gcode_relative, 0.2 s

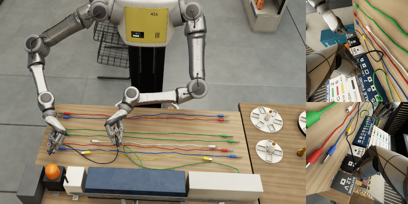R 715 -406 91, 85 -26 -45, 29 96 0, 0, tips 17 39 135, 17 61 136, 7 48 68, -11 46 60. L 662 -114 96, 86 23 -45, -26 97 1, 0, tips 16 -39 135, 17 -60 136, 7 -49 67, -11 -46 60. Base. Camera 1385 49 1246, -65 0 -76, -3 100 3

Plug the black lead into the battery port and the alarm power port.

T1 G91 G1 X4.5 Y-24.1 Z-1.9 A-0.1 B0.1 C6.4 S0.0
T2 G91 G1 X24.9 Y-37.6 Z-1.0 A0.0 B-0.1 C-5.5 S0.0
